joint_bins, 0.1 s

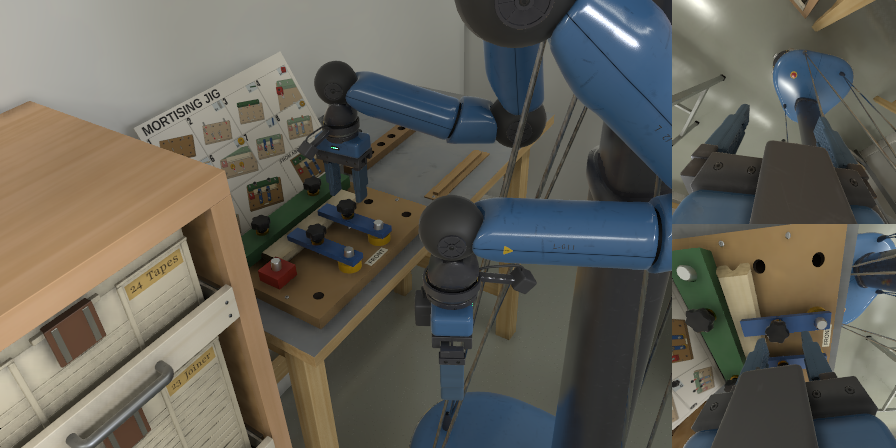R joints -1 -14 126 0 -112 116, 336 -212 920, 0 0 -100, -91 42 0, 48. L joints 0 -51 145 0 -94 0, 139 216 925, 0 0 -100, 0 -100 0, 94. Torso joints 756. Base. Camera 139 819 1596, 18 -79 -58, -98 -14 -11

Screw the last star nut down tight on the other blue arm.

116 119 138 128 127 113 131 128 128 128 128 128 128 255 128 128 128 128
